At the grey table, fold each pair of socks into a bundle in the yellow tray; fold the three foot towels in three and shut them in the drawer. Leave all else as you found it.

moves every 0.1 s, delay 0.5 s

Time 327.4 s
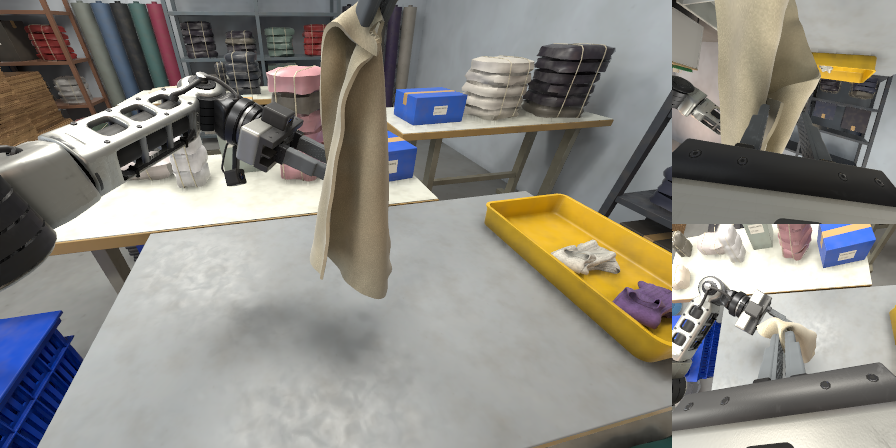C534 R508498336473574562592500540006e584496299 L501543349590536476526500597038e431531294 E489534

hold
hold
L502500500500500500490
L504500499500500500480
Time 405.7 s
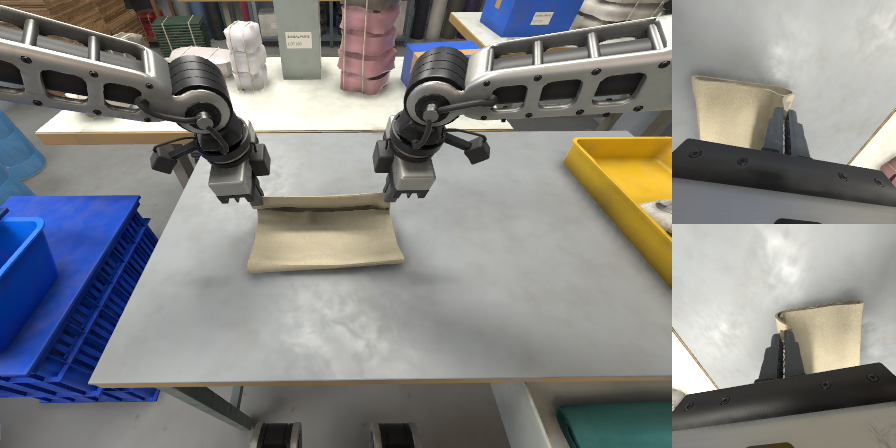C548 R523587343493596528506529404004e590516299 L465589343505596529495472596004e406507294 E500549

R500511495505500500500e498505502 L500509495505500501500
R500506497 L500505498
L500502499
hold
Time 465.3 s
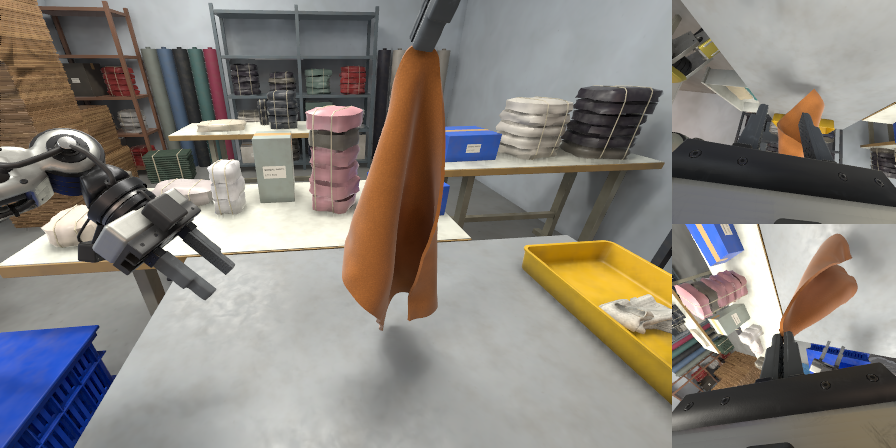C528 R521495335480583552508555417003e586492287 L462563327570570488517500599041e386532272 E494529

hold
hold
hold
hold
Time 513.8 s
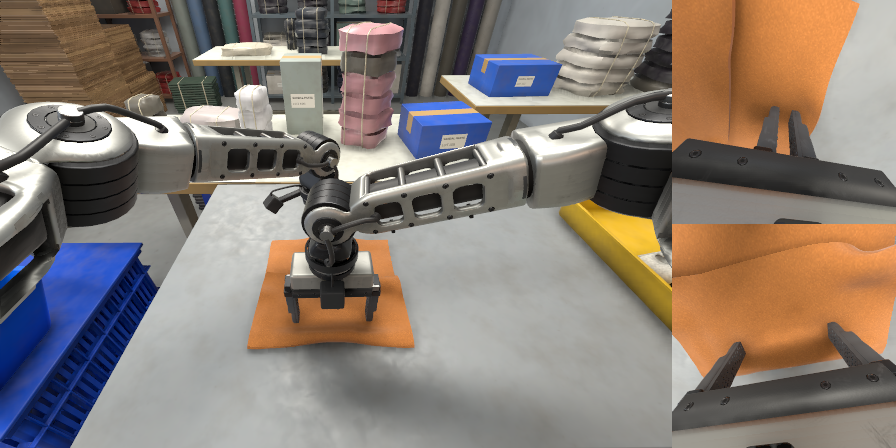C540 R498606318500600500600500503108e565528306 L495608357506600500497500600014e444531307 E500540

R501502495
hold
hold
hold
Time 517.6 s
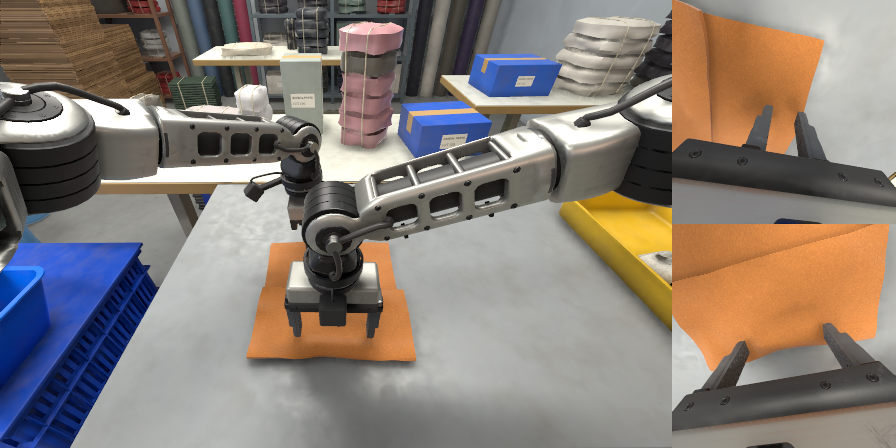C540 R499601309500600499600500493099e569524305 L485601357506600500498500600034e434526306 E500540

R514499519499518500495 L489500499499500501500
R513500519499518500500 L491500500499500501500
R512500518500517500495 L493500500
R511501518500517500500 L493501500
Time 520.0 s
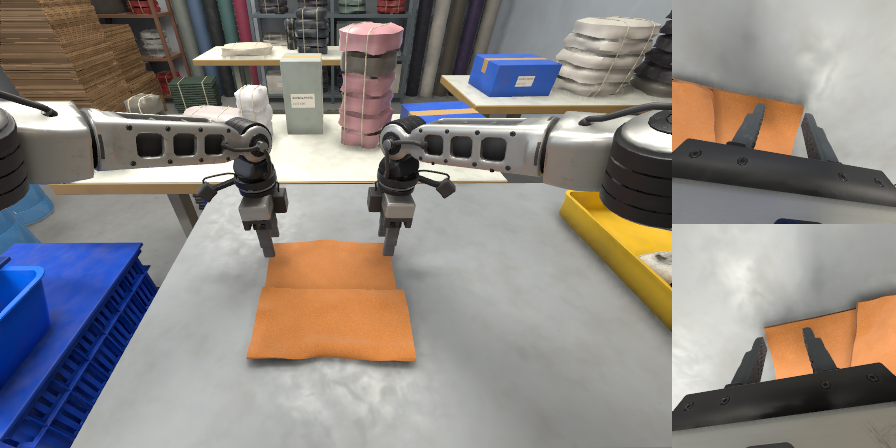C540 R524602356496600494503495400048e571530305 L468603356505600496498504600049e423526304 E500540

R499510501501501500500 L504509503
R500506500 L502505502500501500500
hold
R500500500
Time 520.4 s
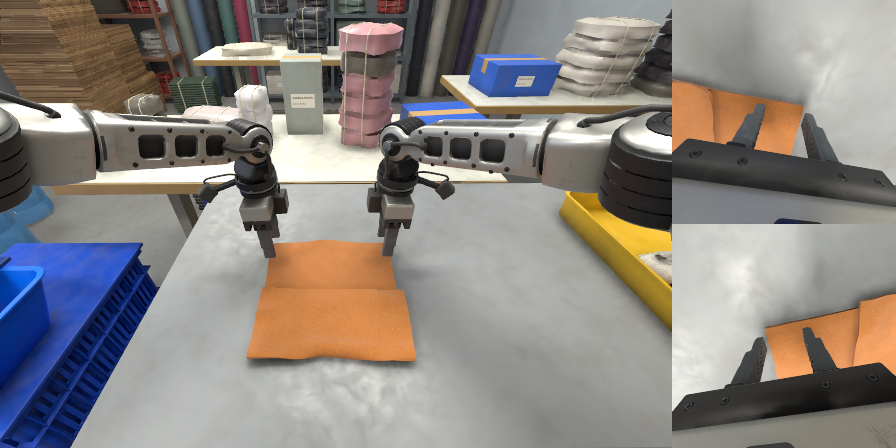C540 R524604357496600495502496400045e571531305 L468604356505600496499504600049e423527304 E500540

hold
hold
hold
R500501500 L500501500
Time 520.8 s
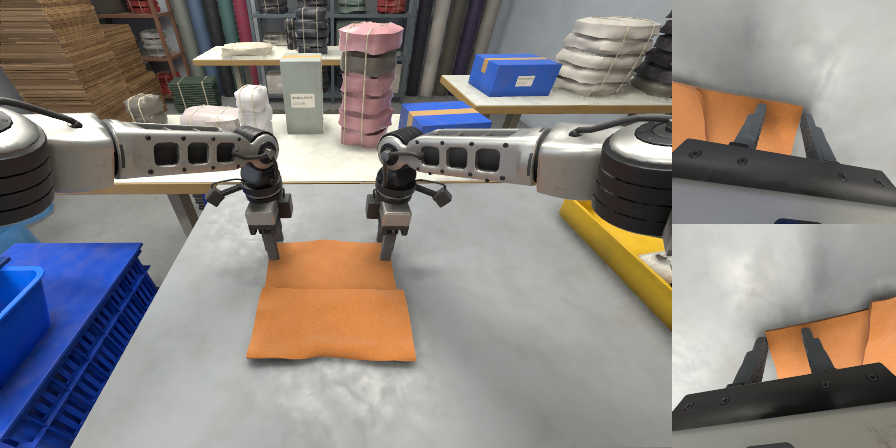C540 R524607357496600496501496400045e570532306 L469607357504600495500505600046e426529305 E500540

R500502500 L500503500
R500503500 L500504500
R500504500 L501504499
R500504499500500499490 L501503498500500500490
R500505497500500499490 L500502497500500500490
R500505495499500500490 L499503496500500500490
R500504494499500500493 L500503495
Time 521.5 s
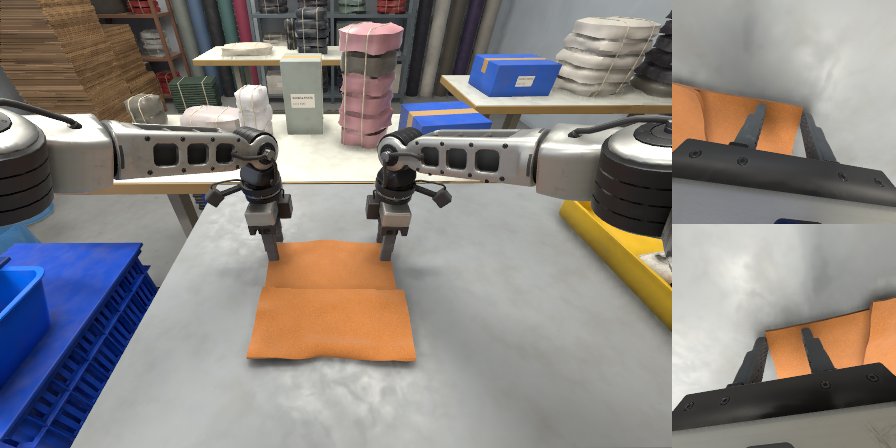C540 R524607357496600496501496400045e570533306 L469607357504600495500505600046e426530305 E500540

R500504494499500500490 L500503495499500500492
R501504495499500500492 L500503495
R501504495500500500490 L499504495499500500492
R500504494 L499504494
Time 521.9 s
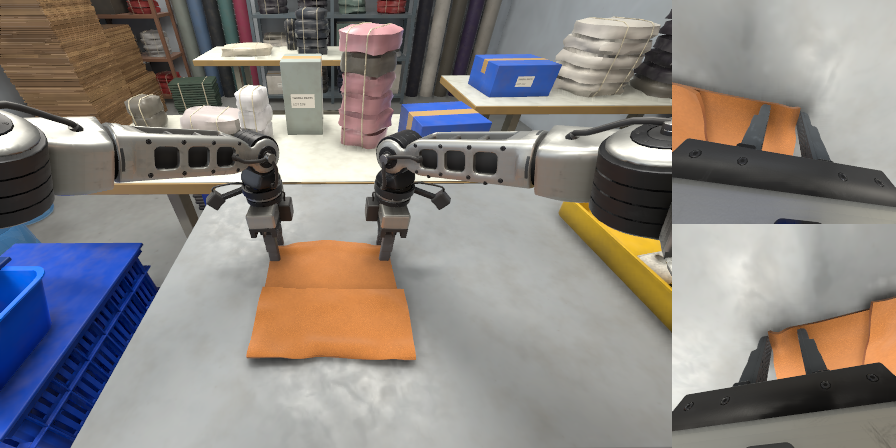C540 R524608357497600497501497400035e570533306 L469608357504600496500504600036e425530305 E500540

R500504494499500500493 L499504494499500501495
R500503494499500500493 L500504494
R501504495 L500504495
R500504496 L500503496500500500500
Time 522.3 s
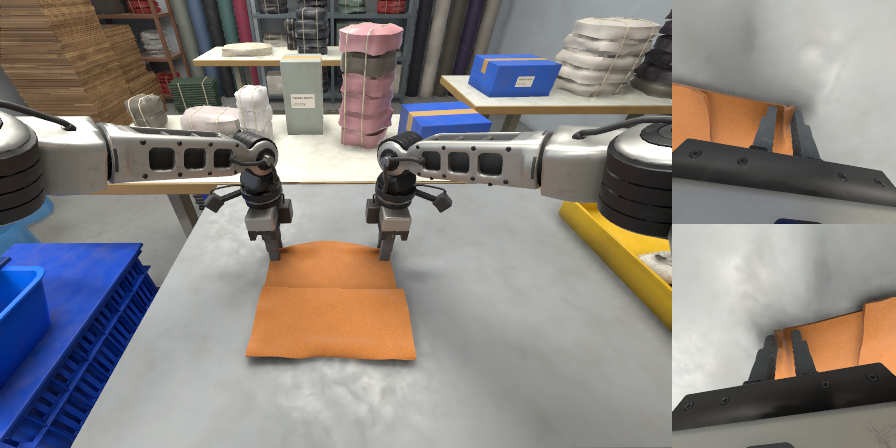C540 R524608355496600496501496400014e572532305 L469608355504600496500504600013e424529305 E500540

hold
hold
hold
hold
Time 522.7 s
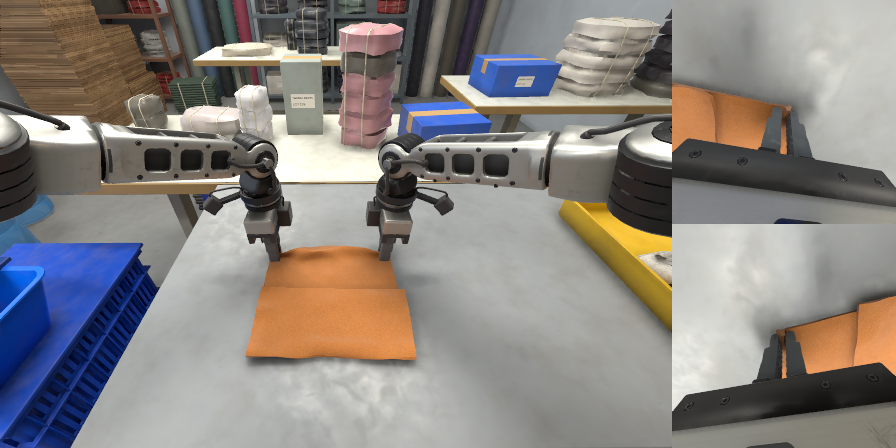C540 R524608353496600497500497400007e574532305 L469608353504600496500504600008e423528304 E500540

R501500496499500500500 L499498499499500499500
R501495494499500501500 L499493499500500498500
R501489494500500501500 L499487498501500498500
R500483494502500501490 L500483495502500499495
R500482493503500501500 L500482493503500500500
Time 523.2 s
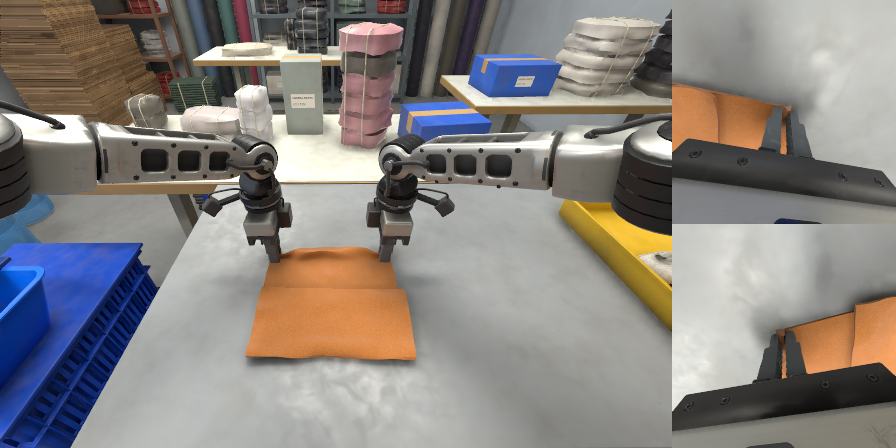C540 R524608353496600497500497400007e574532305 L469608352504600496500504600008e422528304 E500540

R500483492503500500500 L500483491504500500500
R500484490504500500500 L500484489504500500500
R500485488504500500500 L500486488504500500500
R500488486504500500500 L500487487504500500500
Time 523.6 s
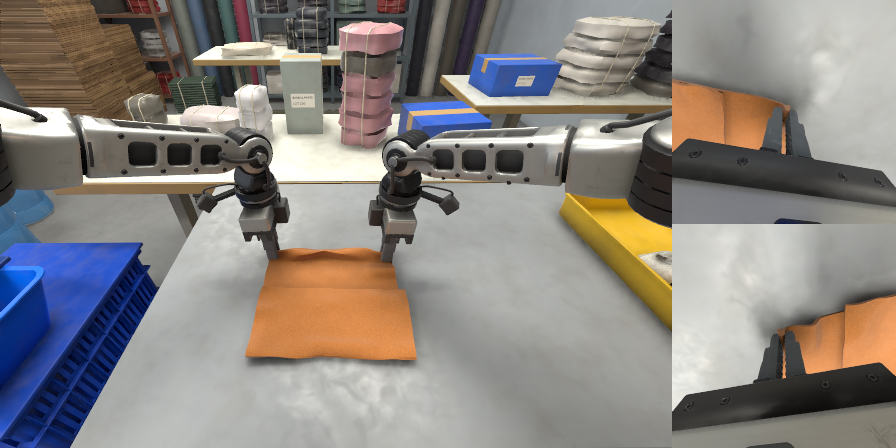C540 R524604350495600497500497400006e576530304 L469604351506600497500503600006e420526303 E500540

R500489486504500500500 L500489485504500500500
R500491484505500500500 L500491484505500500500
R500493483505500500500 L500493483505500500500
R500495483505500500500 L500494483505500500500
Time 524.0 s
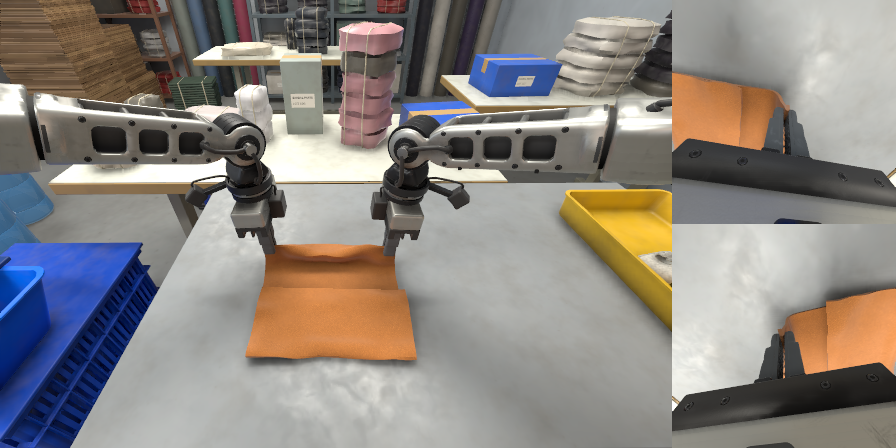C540 R524596345494600503500503400004e583523301 L469596346506600504500496600004e414519299 E500540

R500495484505500500500 L500496483505500500500
R500496486504500500500 L500497486504500500500e495491494
R500497490503500500500 L500497490
R500499495 L500498495501500500500
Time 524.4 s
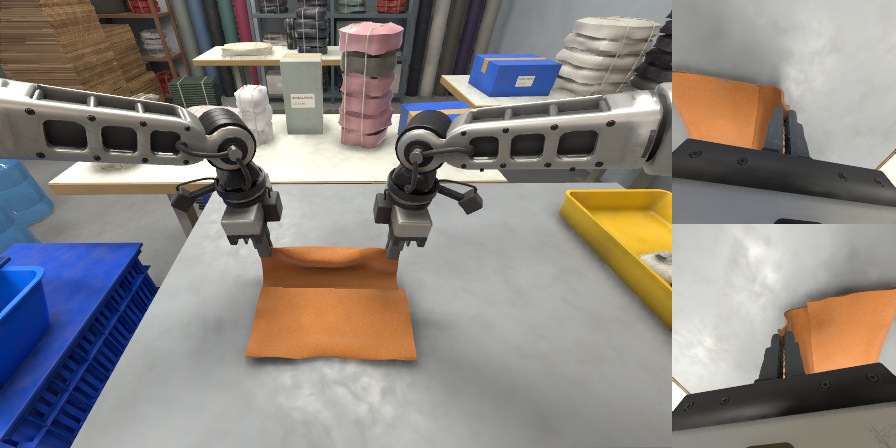C540 R524592339494599511500511401004e588519298 L469592339506599511500489599004e408515296 E500540

L500500499
hold
hold
hold
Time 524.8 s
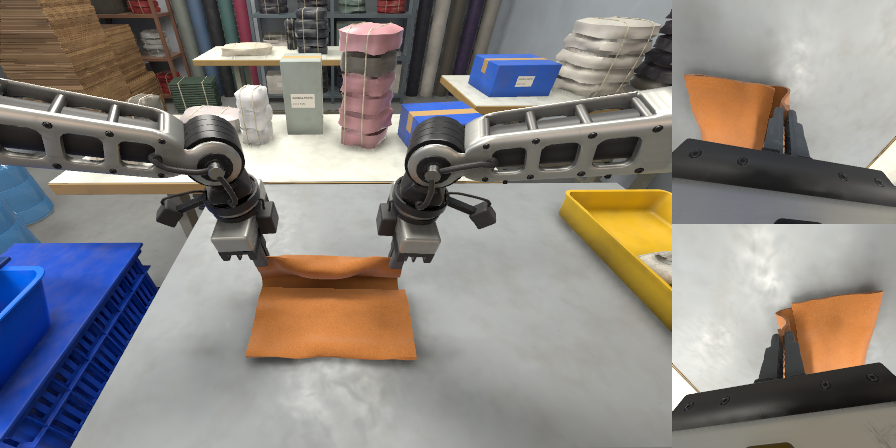C540 R524590333494598516500516401004e591517296 L469590334506598516500484599004e406512293 E500540

R500497495502500500500 L500496496503500500500
R501493490504500500500 L501493491505500500500
R502490486506500500500e506489493 L501491486507500500500
R502492482507500500500 L500492483508500500500
R500498480508500500500 L500498480508500500500
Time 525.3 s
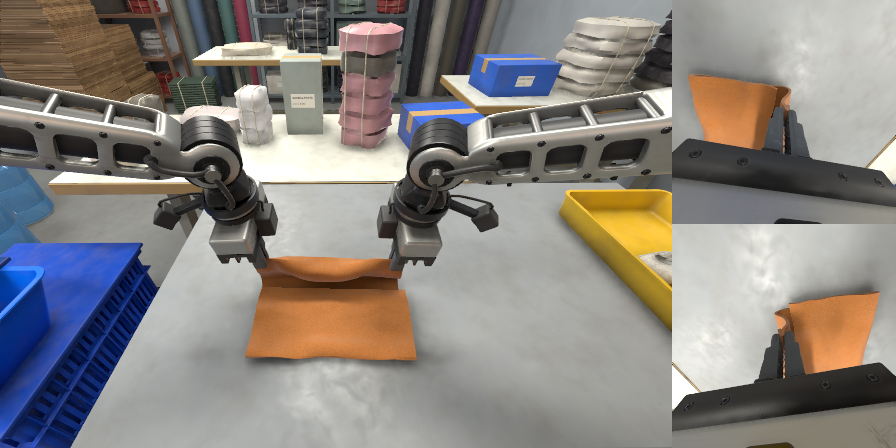C540 R524590332494598517500517401004e591517296 L469590333506598517500483599004e405511293 E500540

R500505480508500500500 L500505480507500501500
R501510481508500500500 L500511481507500501500
R501513482508500500500 L500513482508500500500
R500515483507500500500 L500515483507500500500
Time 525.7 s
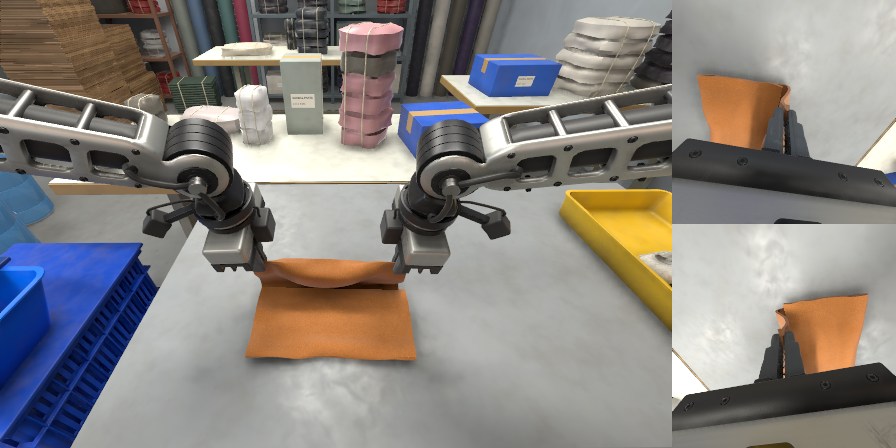C540 R525587326494597525500525403004e594513293 L469587327506596526500474596004e402508290 E500540

R499517485507500500500 L500517485507500500500
R500519487506500500500 L500519487507500500500e505512508
R500519489506500500500 L500519489506500500500e507513509
R500516493505500500500 L500516493504500500500
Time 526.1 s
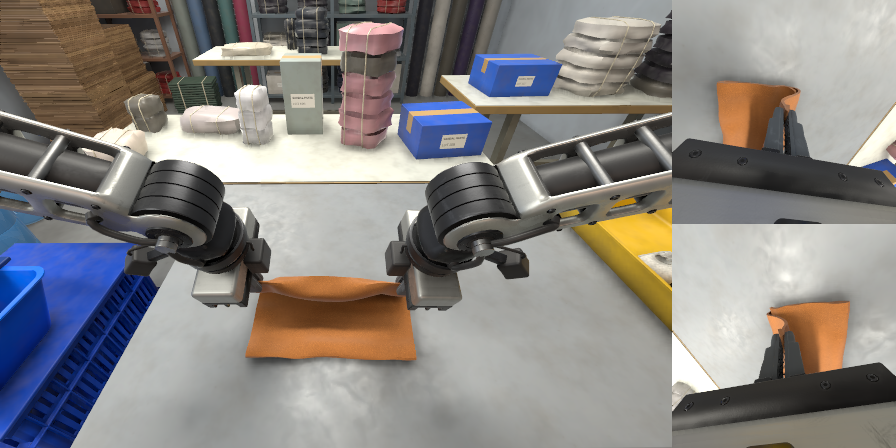C540 R525589319494593535500535407004e595513292 L469590320505593536500464593004e401508289 E500540

R500512496503500500500 L500512496503500500500
R500507497 L500507498
R500502499
hold
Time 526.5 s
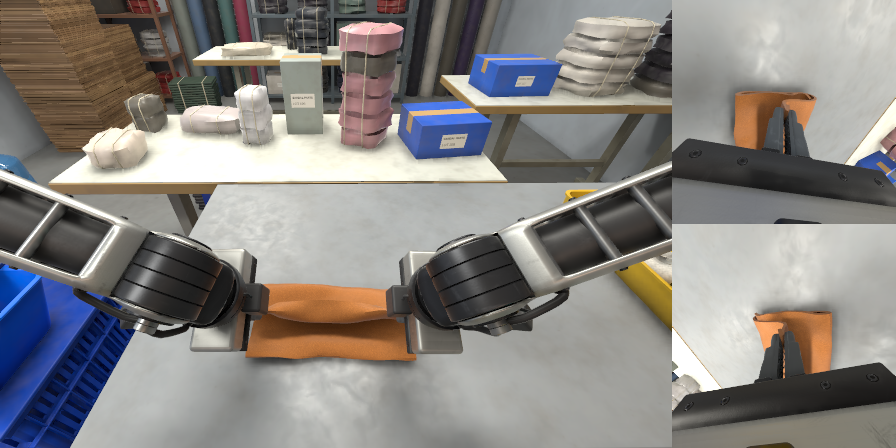C540 R525598312494589545500545411004e593520295 L469598313506589546500454589004e403514292 E500540

hold
R500500499496500500510e500494499 L499501498496500500510
R500501497492500500518 L499502496490500499518
R500502495488500500500 L500501495487500499500
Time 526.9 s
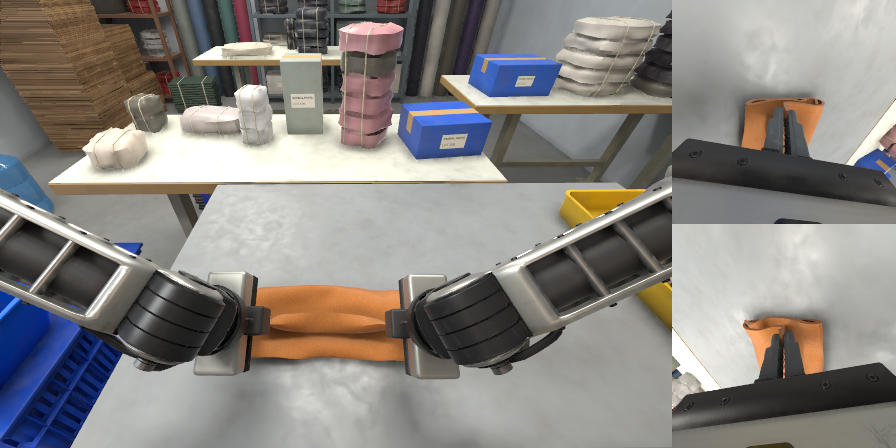C540 R525602311494588548500548412004e592523297 L469602312506587548500452588004e404518294 E500540

R500501494485500500508 L500500494486501500508
R500500493485500500500 L500500494486500500500
R500500494488500500500 L500500495487500500500
R500500497493500500500 L501500497492500500500
hold
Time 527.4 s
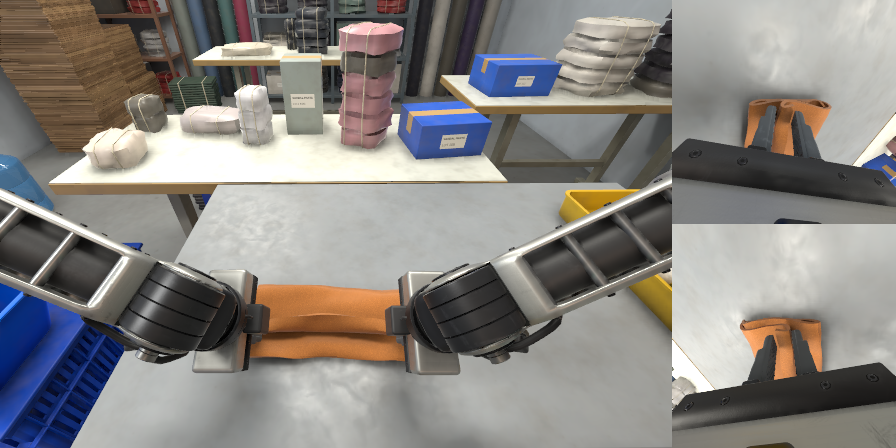C540 R525602310494591540500540408022e593521296 L469602311506592539500460592022e403516293 E500540

hold
hold
R500499491497500500504 L499499492497500500504e501496499
R500498482494499500507 L499498483495500500507
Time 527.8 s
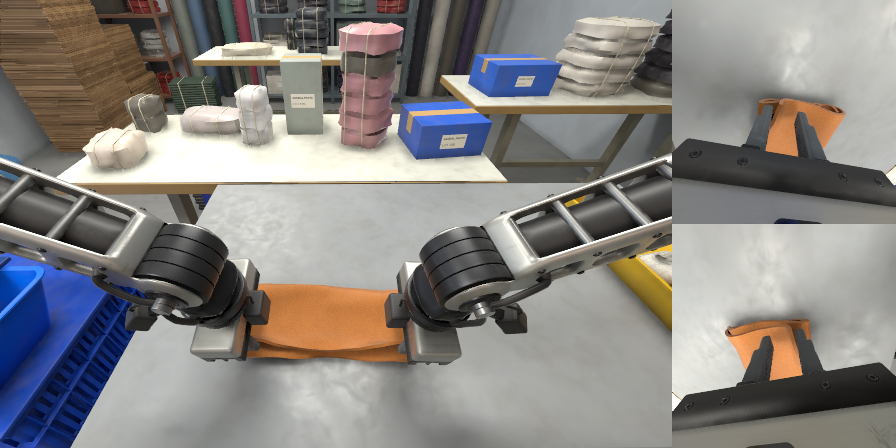C540 R525602307494597522500523403030e594520295 L469602308506597522500478597030e402514292 E500540

R500495481492497500500 L500495481493497500500
R500492484491494499500 L501491483491493500503
R500487492492489498500e499489498 L501487491491489501500
R500485500494485498505 L500486500493486501500
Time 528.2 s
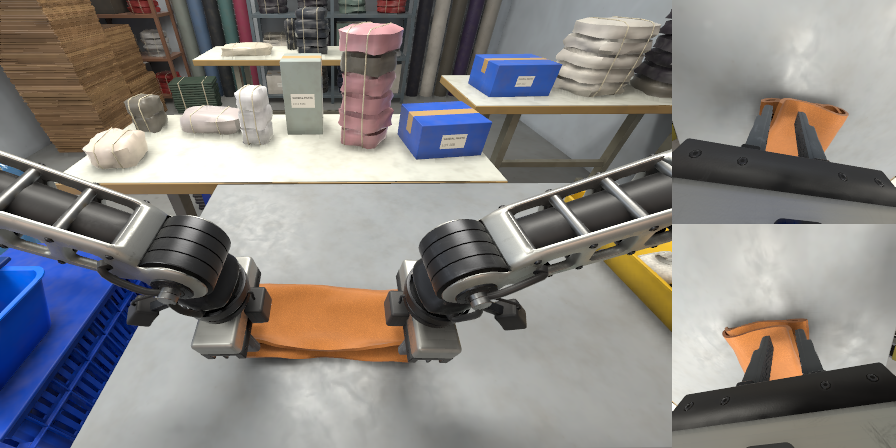C540 R525602307494598520500520402032e594520295 L469602308506598519500481598030e403513292 E500540

R500488504495484498500 L500488504494484501500
R501492506496484498500 L500492505495483500503
R501496507499483499500 L500496506496483500500
R501499507501483500500 L501499507497483500500
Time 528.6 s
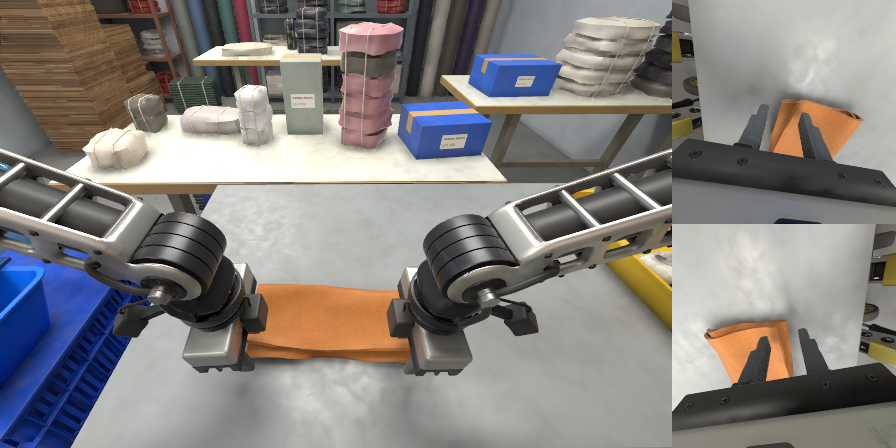C540 R525599299495600507507508401037e595517294 L469599300505600508493492599040e402511291 E500540

R501500507502483501500 L501500507498483499500e503500501
R500500508502482501503 L500500507498483499500e502499500
R500500508502482501500 L500500508498482499500
R500501508503483501500 L500501508498482499503
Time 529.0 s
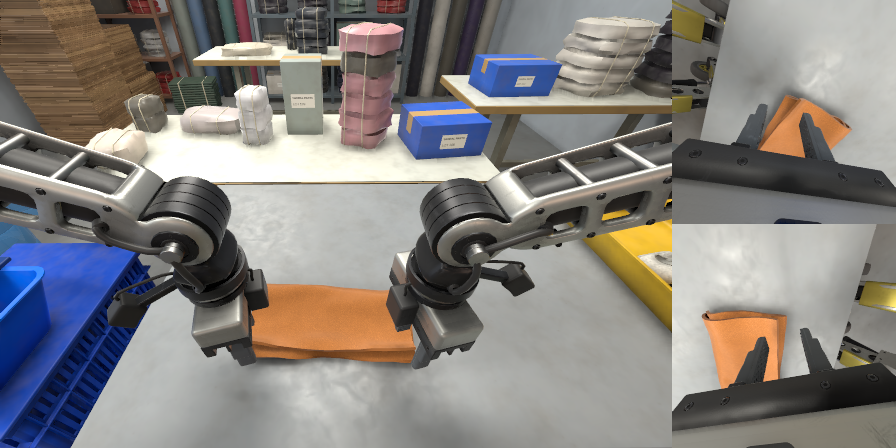C540 R525595301497600500531501405042e594515294 L469595302503600501469500595043e402510291 E500540

R501501508503483501500 L500500508498483499500
R501500507502483501500e503499498 L500500508497483499500
R500500507502483501500e503497498 L501500508497483499500
R500500508502483501503 L501501508498483499500
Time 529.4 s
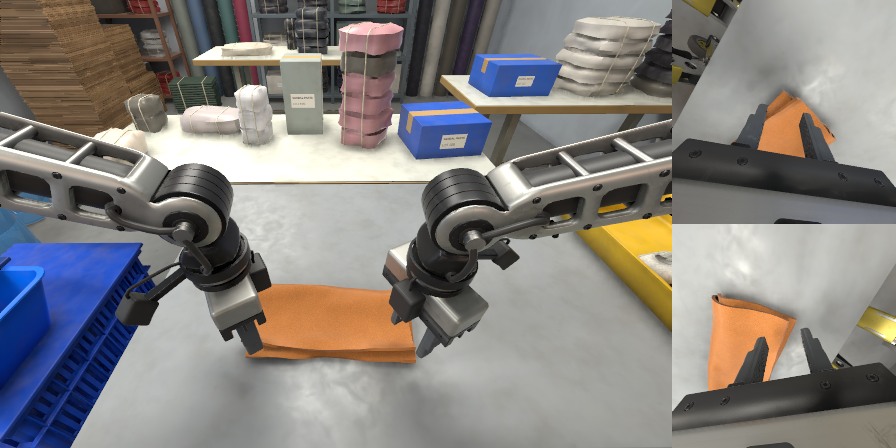C540 R525594304495600501556504417045e595516293 L470594305504600498445504583043e403510291 E500540

R500501508502483501500 L501501508499483499500
R500501507502483502500 L500501507499483499500
R500502506501483502500 L500502507499483498500
R500502506501483502500 L500503507499483497500e497499498
